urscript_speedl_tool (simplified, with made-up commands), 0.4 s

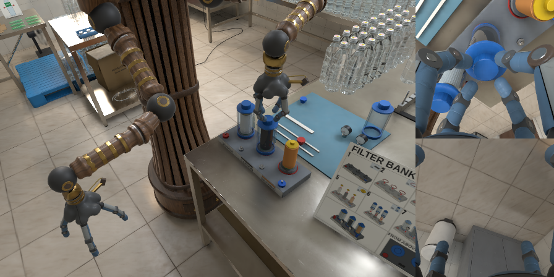R -505 932 532, 0 100 0, 27 0 -96, 195, tips 0 -110 179, 109 0 179, 0 109 179, -109 0 179. L 183 687 835, 1 100 1, 59 0 -81, 46, tips 0 33 179, 32 -5 179, -4 -33 178, -31 4 178. Base. Camera 924, -6 69 72, 100 8 0

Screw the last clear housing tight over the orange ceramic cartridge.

right: speedl(in_tool([-0.001, 0.000, 0.000, 0.00, 0.00, 0.00]), a=5)
right: rq_move(0)
right: set_thumb([0.000, 0.000, 0.000])
right: set_index([0.000, 0.000, 0.000])
right: set_middle([0.000, 0.000, 0.000])
right: set_ring([0.000, 0.000, 0.000])
left: speedl(in_tool([0.199, 0.099, -0.033, 0.00, 0.00, -0.81]), a=5)
left: rq_move(186)
left: set_thumb([0.000, 0.000, 0.000])
left: set_index([0.002, 0.010, 0.000])
left: set_middle([0.005, 0.000, 0.000])
left: set_ring([-0.001, -0.006, 0.003])
set_base([0.000, 0.000, 0.002])
